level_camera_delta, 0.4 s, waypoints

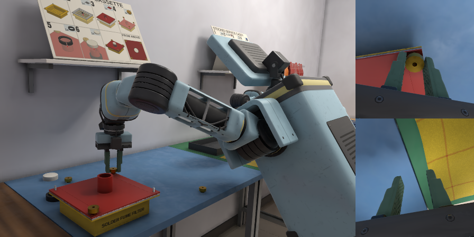R 294 320 1350, 1 100 0, 73 -1 68, 35. L -203 320 942, -1 100 -1, 91 1 42, 26. Base. Camera 410, 1 15 99, 100 -4 0

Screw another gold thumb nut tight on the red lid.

R500500500500500502500 L500500500500574500496 B500500500
